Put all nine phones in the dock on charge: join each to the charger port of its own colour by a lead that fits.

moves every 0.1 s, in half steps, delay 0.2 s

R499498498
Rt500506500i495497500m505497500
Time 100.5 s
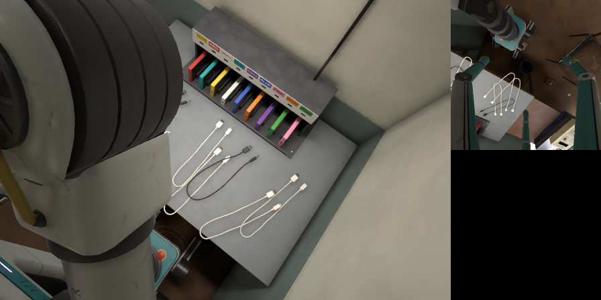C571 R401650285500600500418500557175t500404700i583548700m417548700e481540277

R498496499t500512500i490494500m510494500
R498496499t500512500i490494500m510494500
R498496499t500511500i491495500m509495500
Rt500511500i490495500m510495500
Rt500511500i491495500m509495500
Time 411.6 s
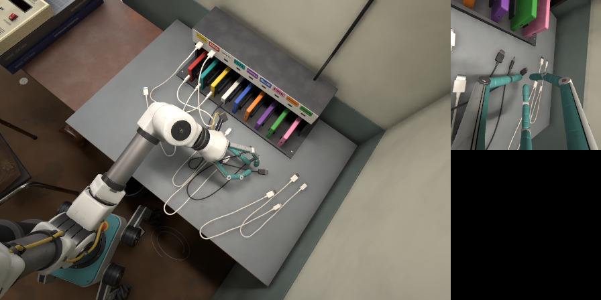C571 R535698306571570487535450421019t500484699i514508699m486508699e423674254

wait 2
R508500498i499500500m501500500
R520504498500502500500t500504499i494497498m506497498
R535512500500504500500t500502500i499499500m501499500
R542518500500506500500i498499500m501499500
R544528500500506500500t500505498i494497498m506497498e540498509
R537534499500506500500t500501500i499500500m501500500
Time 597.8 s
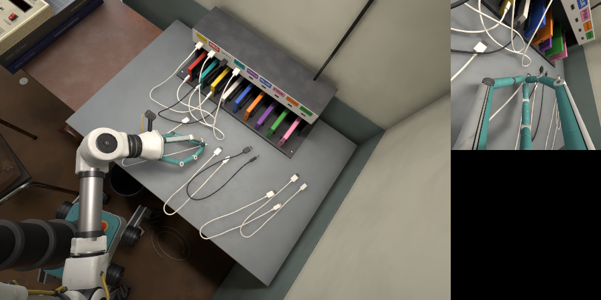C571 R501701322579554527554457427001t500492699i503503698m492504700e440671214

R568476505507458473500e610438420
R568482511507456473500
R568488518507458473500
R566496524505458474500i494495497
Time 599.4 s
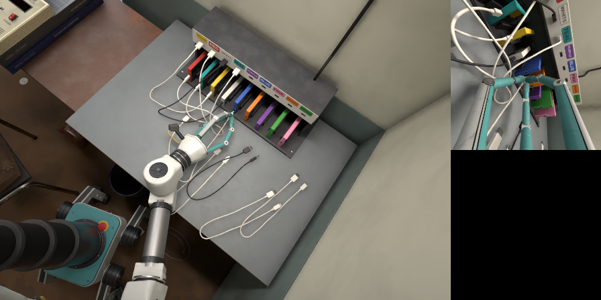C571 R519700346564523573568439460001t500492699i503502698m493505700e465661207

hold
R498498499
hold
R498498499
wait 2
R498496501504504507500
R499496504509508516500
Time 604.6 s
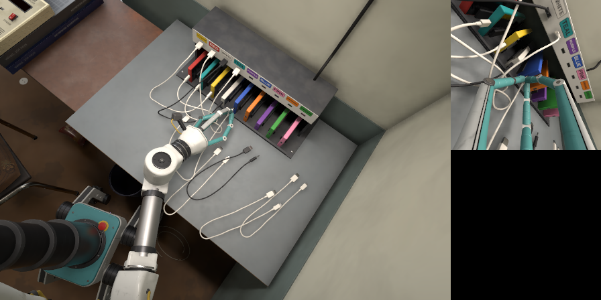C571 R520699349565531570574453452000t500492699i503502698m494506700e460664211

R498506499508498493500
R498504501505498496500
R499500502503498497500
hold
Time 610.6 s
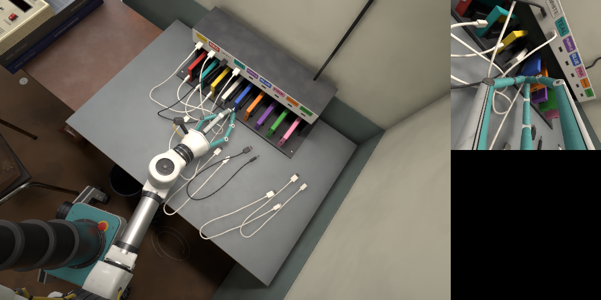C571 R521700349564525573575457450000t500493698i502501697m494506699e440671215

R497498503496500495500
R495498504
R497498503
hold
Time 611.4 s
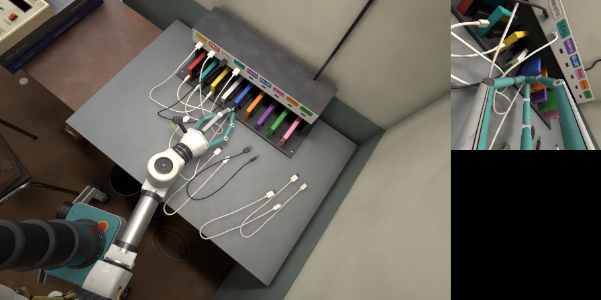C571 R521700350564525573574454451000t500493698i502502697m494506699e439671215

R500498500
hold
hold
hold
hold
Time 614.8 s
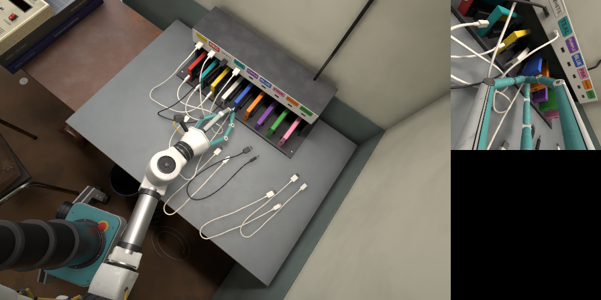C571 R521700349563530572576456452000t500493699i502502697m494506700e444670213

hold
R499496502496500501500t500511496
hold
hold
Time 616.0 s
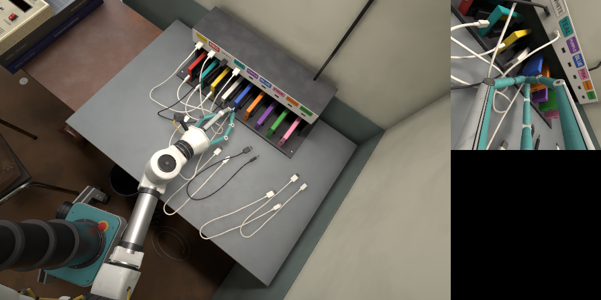C571 R521700349563532571576455453000t500493699i502502697m494506700e446669213

R498498499497500497500
R496498499496500495500t500513495i488492494m517487491
R496500499496500493500t500510496i491494496m514489493
R496500499494500493500
hold
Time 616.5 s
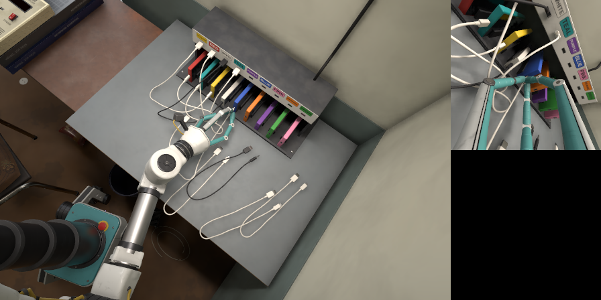C571 R521700349563531571575453453000t500493699i502502697m494506700e446669214

R498498499497500497500
hold
hold
hold
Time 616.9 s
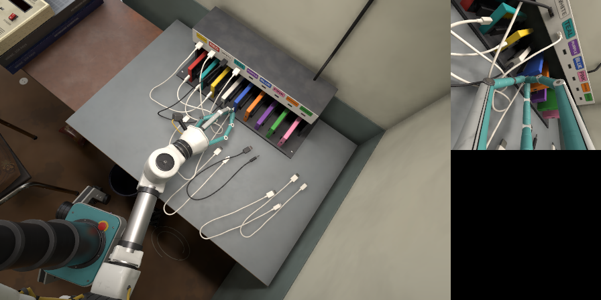C571 R521700349564532570574451455000t500493699i502502697m494506700e446669214

R498500499e508498498
R498502499
hold
Rt500512496i489493495
Rt500513495i487492494m517487492
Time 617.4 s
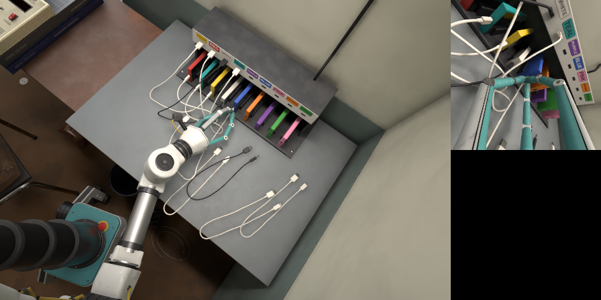C571 R521700349564531570574450454000t500493699i503502697m494506700e447669214

Rt500515494i485491493m519486490
Ri484490493m520486490
hold
Rt500515494
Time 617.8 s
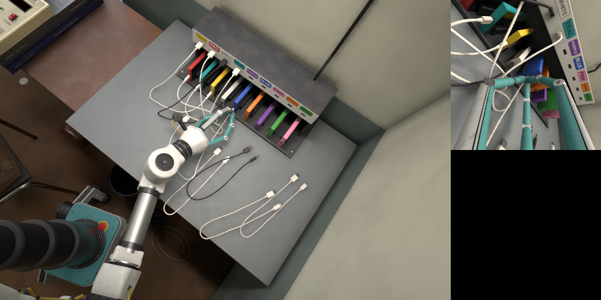C571 R521700349564531570574450454000t500493699i503502697m494506700e447669214

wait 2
R498496501497500503500
R498494501495500506500
R498492501492500509500
R500492500491500511500
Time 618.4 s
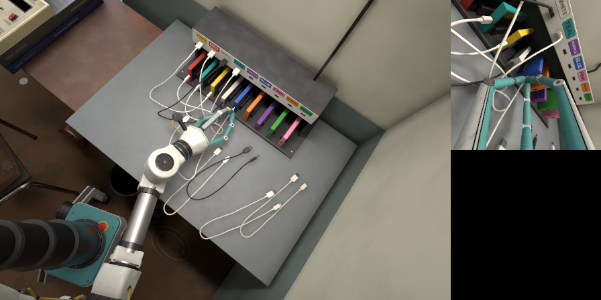C571 R521700349564532570574450455000t500493699i502502698m494506700e448669213

R501492502491500511500t500513495i488492494m516487491
R499494502491500511500t500511497i491494496m514489494
R499494502
R499496502495500504500t500511496m514489493
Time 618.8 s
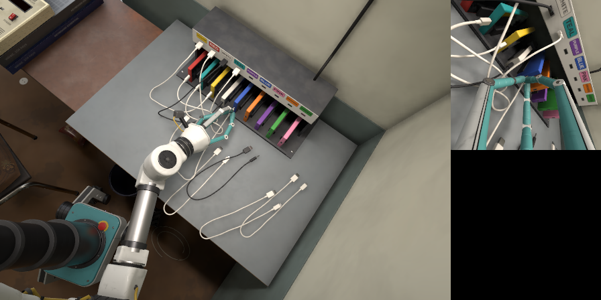C571 R521699349562538568577453457000t500493699i502502697m494506700e454667213

R501496502497500503500t500512495i489493495m515488492
R501496504497500503500t500514494i487492494m517487491
Rt500515494i485491493m519486490
Rt500516494i484490493m520485490
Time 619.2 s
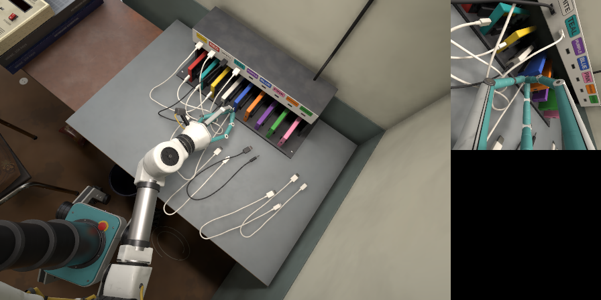C571 R521699350561542567578454458000t500493699i502502697m494506700e456666213

hold
hold
hold
hold
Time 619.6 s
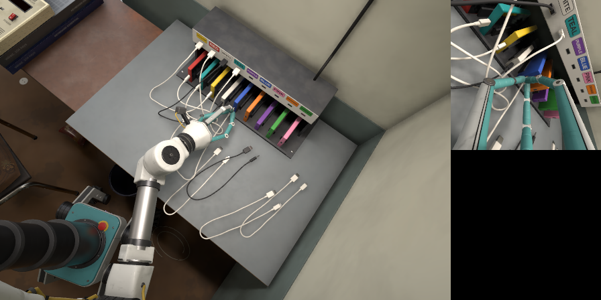C571 R521699350561543567578454458000t500493699i502502697m494506700e457666214

R501498502
R501498504
hold
R502498506
hold
R502498506
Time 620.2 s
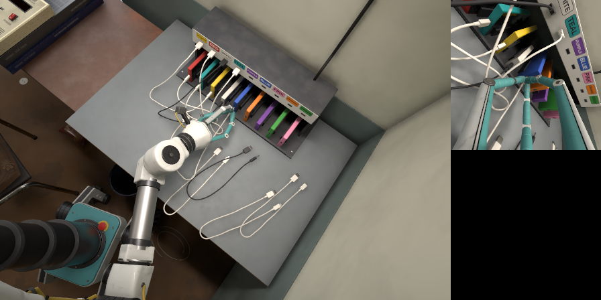C571 R521699350561543567578454458000t500493699i502502697m494506700e457666214

R502498506498500501500
hold
R502498506
hold
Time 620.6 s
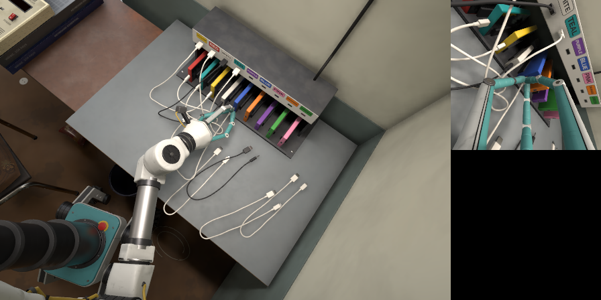C571 R521699350561544566579454458000t500493699i501502697m494506700e458666214

hold
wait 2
R504500505502500499500
hold
R504502505
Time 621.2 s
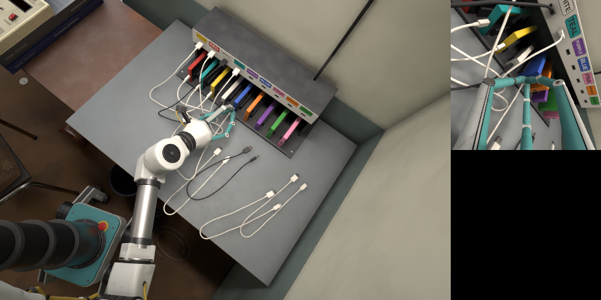C571 R521699350561544566579454459000t500493699i501502697m494506700e458666214

R504502507501500498500
hold
hold
hold
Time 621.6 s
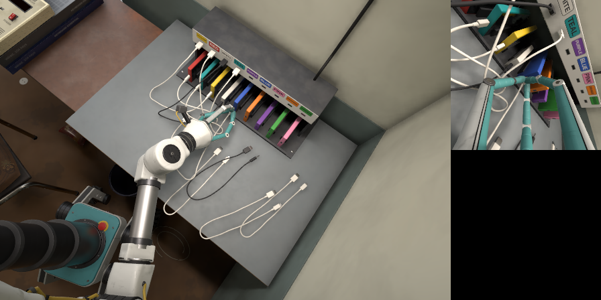C571 R521699350561543567578454458000t500493699i501502697m494506700e458666214

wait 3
R504500507t500516493i484490492m522485489
hold
R505500509t500517494
hold
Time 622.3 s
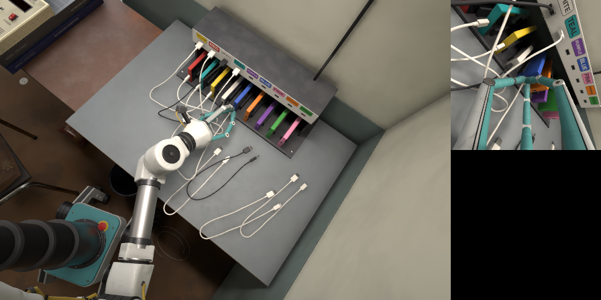C571 R521699350561543567578454458000t500493699i501502697m494506700e457666215

R505500509
hold
hold
hold
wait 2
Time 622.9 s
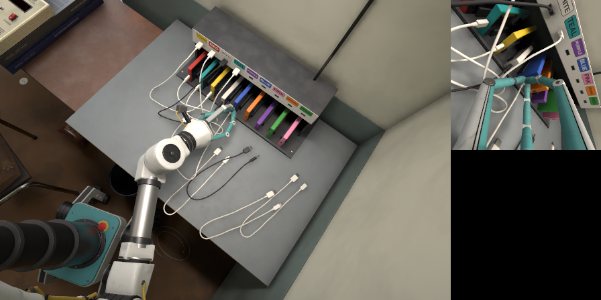C571 R521699351561543567578454458000t500494699i501501697m494507700e457666215

hold
R504500505
R501500504
R501500502
R500500500t500515494i485491493m520485489
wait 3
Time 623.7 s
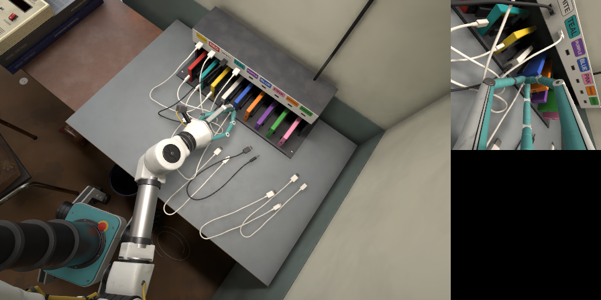C571 R521699351561543567578454458000t500494699i501501697m494507700e457666215

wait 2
R499498502t500517493i484490492m522484488
hold
R499498504
R500498506
R502500508
R502500508
R505500509
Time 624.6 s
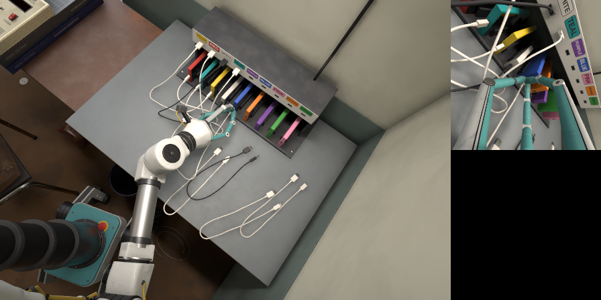C571 R521699351561543567578454458000t500494698i501501697m494507700e457667215

hold
R505500509
hold
hold
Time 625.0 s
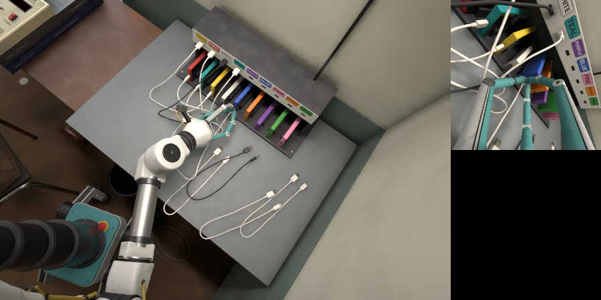C571 R522699351561543567578454458000t500494698i501501697m494507700e457667215

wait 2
R502500506
R499500502t500515494i485491493m521484489
R498498501e507496496
R498498499
Ri486491494m520485490
R498498499t500514495i486492494m519485490
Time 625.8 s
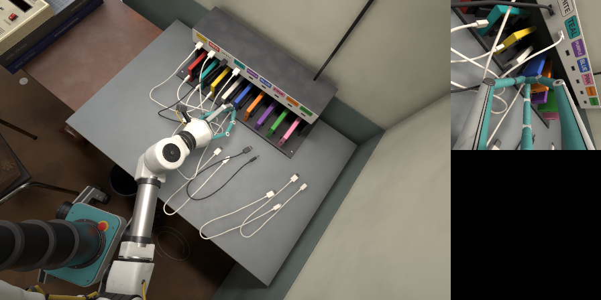C571 R521699351561543567578454458000t500494698i501501697m494507700e458666215

Rt500508497i493496497m513489493
Rt500497499i505503500m500496497
Rt500489500i514508502m491502499
Rt500489501i515509503m490503500
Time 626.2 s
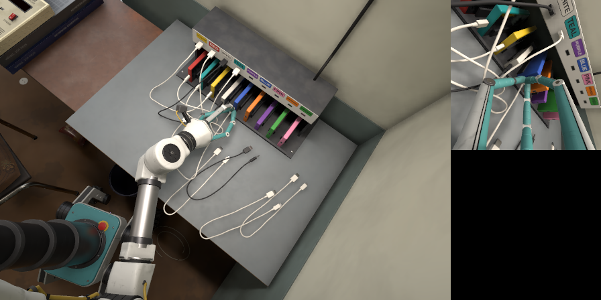C571 R521699351561543567578454458000t500493699i501501697m494507700e458666215

Rt500491502m489503501
R496496499t500497501i504502501m496501501
hold
Rt500501500m501500500
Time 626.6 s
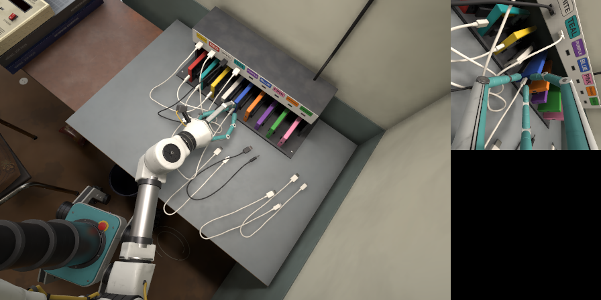C571 R521699351561543567578454458024t500481700i515509699m483509700e458666215

R494498493503498497500m501500500
R490502486508496493500i503501501
R486508475516492489500
R483512470519490486500i500499500
R482516468519490486500i499499500
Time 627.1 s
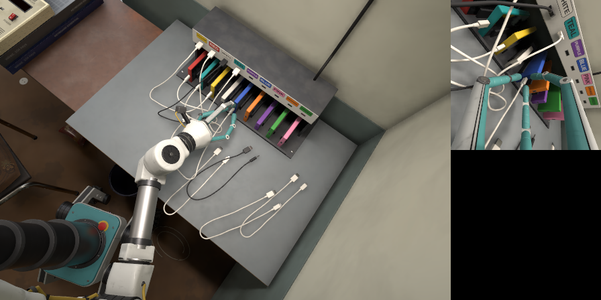C571 R521699350561540568578453458025t500482700i517510700m484509700e454667212

R481518472516490489500
R484518480510492493500e418516497
R487514485507494494500e438512503
hold
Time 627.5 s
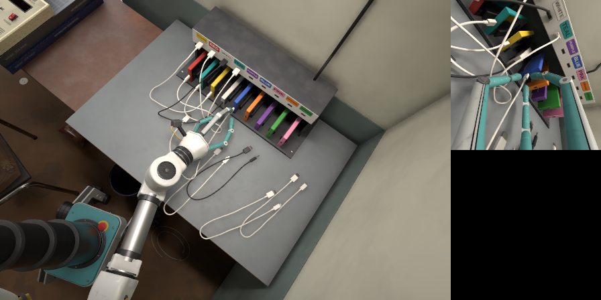C571 R518700346560529575577452457024t500482700i516509700m484509700e440669209

hold
hold
hold
hold
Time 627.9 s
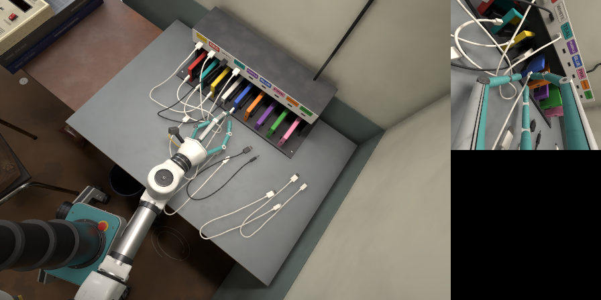C571 R517702345559526577577451458024t500482700i516509700m484509700e435670210

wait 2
R501496502t500502499i497499499m503499499
R501494504t500508498i490495497m510495497
R502494506t500502499i497499499m502499499
R501494504t500507498i491495497m508495497
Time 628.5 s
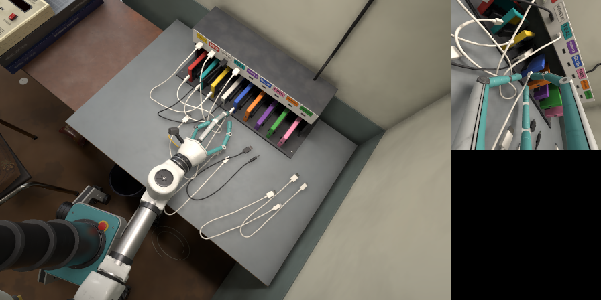C571 R517702345559526577577451458023t500482699i516509700m484509700e435670210

R501494504501500502500t500497502i504502502m497502502
Rt500497502
hold
Rt500503500i498499500m501499500
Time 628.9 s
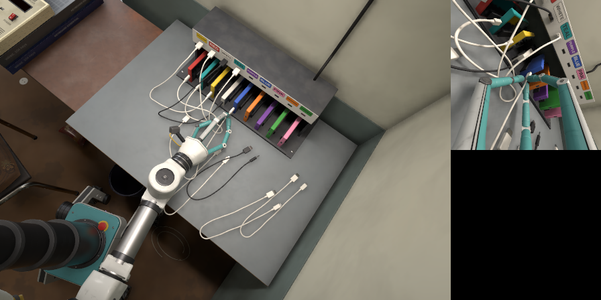C571 R518701345559526577577452458007t500489698i508505698m492505697e437670210

Rt500506500i495497500m504497500
hold
R498498499t500502499i497498499m502498499
Rt500508497i490494496m510494496
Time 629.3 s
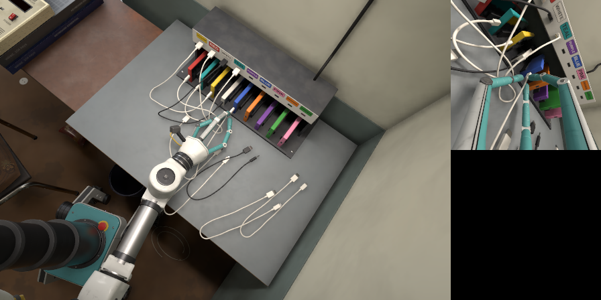C571 R518701346559526577577452458011t500488700i510506700m489506699e438670210

Rt500501500i499500500m501500500
Ri501501501
Rt500502499i496498498m504498499
Rt500507498i491495497m509495497
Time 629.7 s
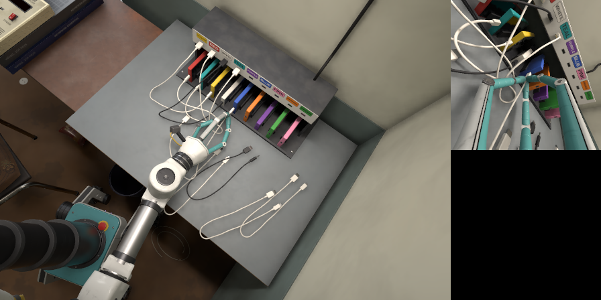C571 R518701346559526577577452458002t500492699i507504699m493504699e437670210

R499496502t500499501i501501501m499501501
R501496504t500497501
R504496505i502501501
R504496507m499501500
R504498507
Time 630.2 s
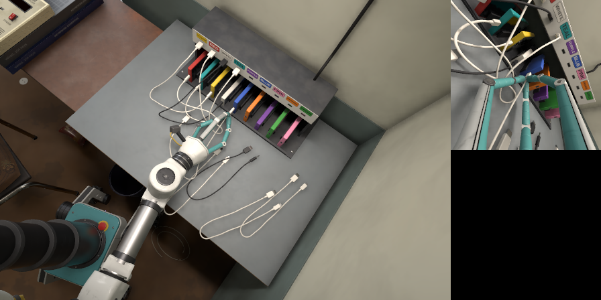C571 R518701346559526577577452458005t500491700i507504700m493505700e438670210

R504498507t500501500
R507498508
R507498508t500503500i497498500m502498500
R507498510t500505500i501500501m504497500
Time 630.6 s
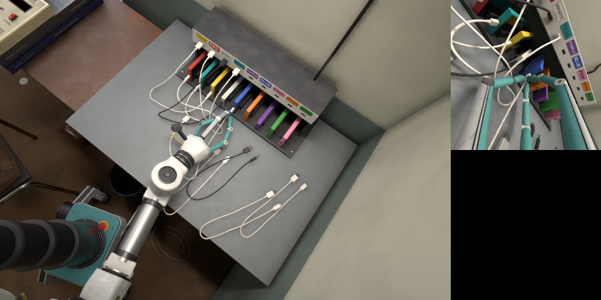C571 R519701347559526577577452458004t500491700i507504699m492505700e439670211

R507500510t500501500i502501501
R508500512t500508497i494496498m509495496
R510500514t500515494i486492495m518490492
R510500514t500520491i479488491m524486487
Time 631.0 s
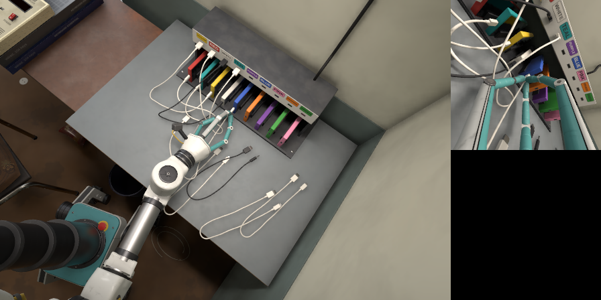C571 R519701348559526577577452458001t500492700i504502697m492504700e439670212

Rt500519492m523486488
R510502512i482489492
Rt500516494i484490494m520488490
Rt500510496i490494497m514492494
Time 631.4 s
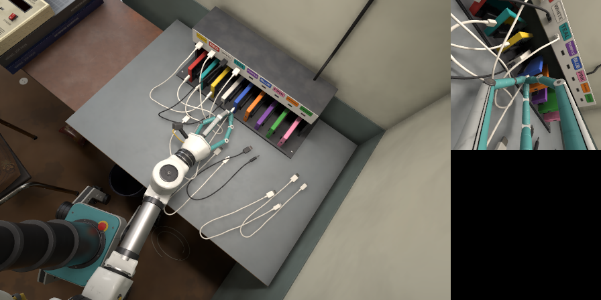C571 R520700348559526577577452458000t500495699i502502696m494504699e440670212

Rt500506498i495497500m509494497
hold
hold
R504502505m509494496
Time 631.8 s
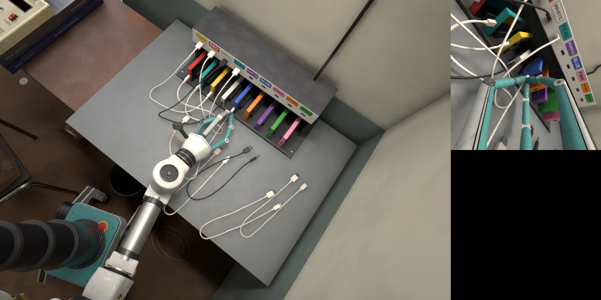C571 R520700348559526577577452458000t500494699i502502696m494504700e441670212

R498500501
R494500495t500508498i495496499m510494496
R494500493t500509497i493495498m511493495
R494500493t500510496i491494497m512492494
Rt500511496i490493496m513491494
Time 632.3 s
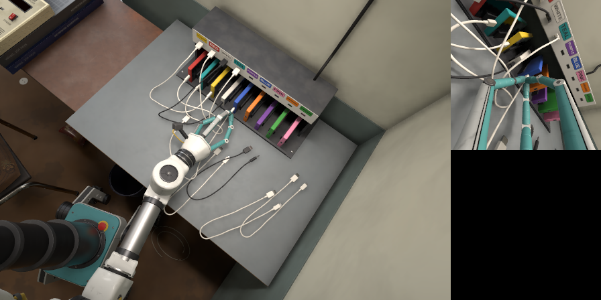C571 R520700348559526577577452458000t500494699i502502697m494505700e440670211

Rt500512495i489493495m515490493
Rt500513495i487492494m516489492
Rt500514495i486491494m517488492
Rt500515494i485490493m518488491
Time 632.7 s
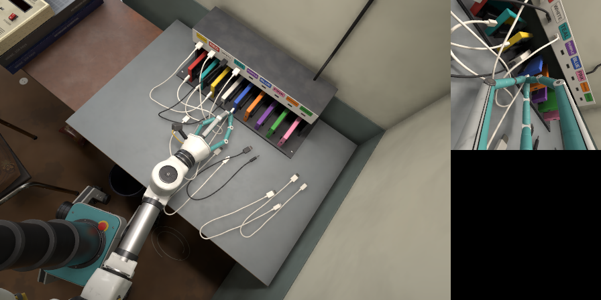C571 R519700347559526577577452458000t500494699i502502697m495505700e439670211

Rt500510496i491494496m512491494
Rt500506498i495496498m508494496
Rt500507498i494496498m509493496
Rt500508497i492495497m510492495
Ri492494497m511492495
Rt500504497i496497498m506494496
R498500499t500496500i505502501m498499499
Rt500490501i511505502m492503500
Rt500490501i510506502m492503500
R497496497i507504501m493503500
R494492493t500498500m497501500e500498494
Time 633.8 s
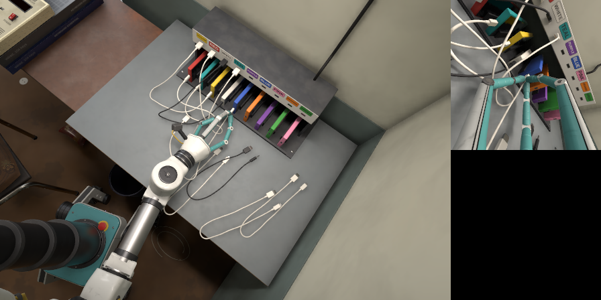C571 R519701347559526577577452458011t500487700i510506699m490507699e439670211

R490488486m499500500e500494485
R484484482e500492477
R478476473e500488465
R473472466e504484455
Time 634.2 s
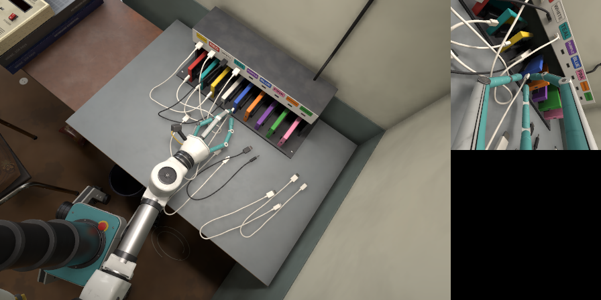C571 R518700346559526577577452458020t500483700i514508699m485508699e439669209

R479470463497504505500e525476449
R487472462495508512500e548470450
R494474460491512519500e567464453
R499478454488514524500e574460455
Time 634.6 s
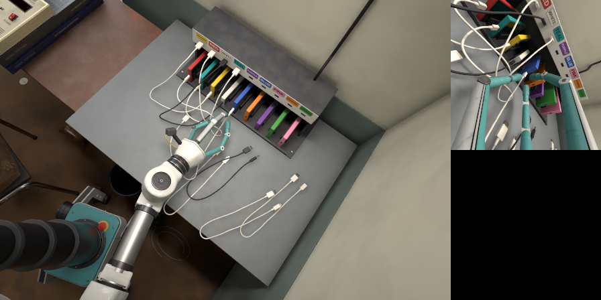C571 R515696341559528576577453457020t500483700i514508699m485508699e441666202

R502480449486516529500
R506486444482516532500
R513490444483516534500
R519498444482516532500
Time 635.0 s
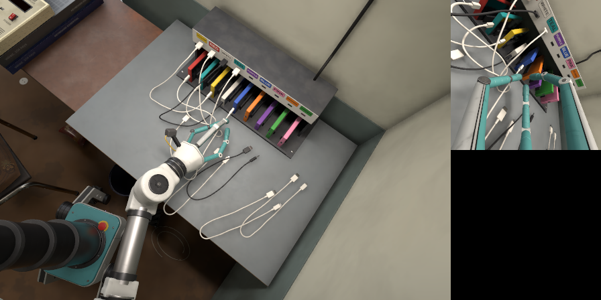C571 R516693333560540570580461453021t500483700i514508699m485508699e453660195

R526504447484516532500
R530506452486516529500e556464486
R531508456487514527500e555464488
R532510459488514522500e549468490
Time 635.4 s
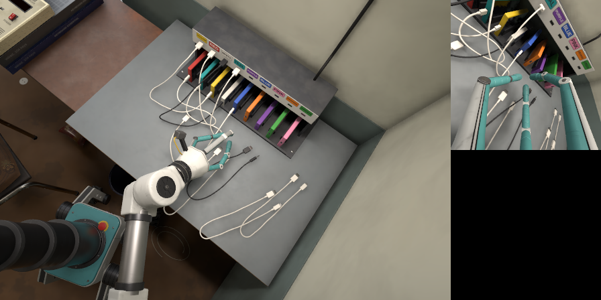C571 R519694323557556561581472449021t500483700i514508699m485508699e461654191

R529510464489512520500
R524510470491510517500
R517504480
hold
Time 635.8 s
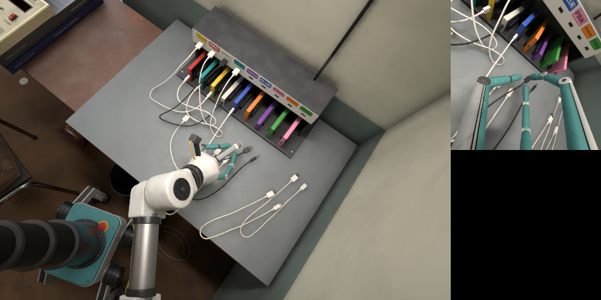C571 R523697317553565554581478445021t500483700i514508699m485508699e467651190

hold
hold
hold
R498498501
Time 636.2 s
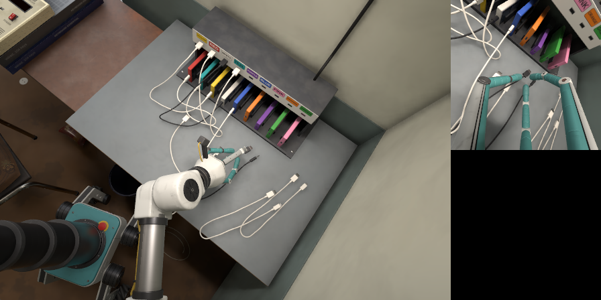C571 R525698314551569551581481444021t500483700i514508699m485508699e470649189

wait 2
R504504507496502495500t500498500i502501500m498501500
R513508515493502490500
R522518527486504481500
R529526535483504476500
R532534538483504478500e511530566
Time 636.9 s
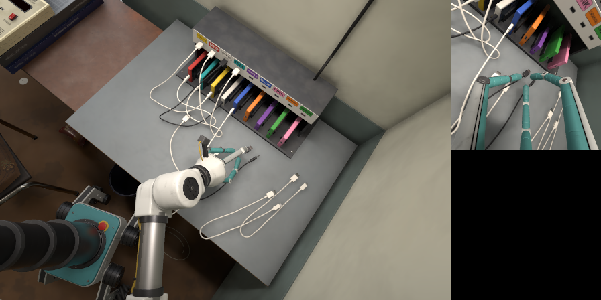C571 R526699315553569549580479444024t500482700i516509700m484509699e470650191

R531540535487502483500e508522556
R524538524493502490500e505514538
R512534513t500503500i497499500m502499500
R504522505t500506500i496497500m504498500
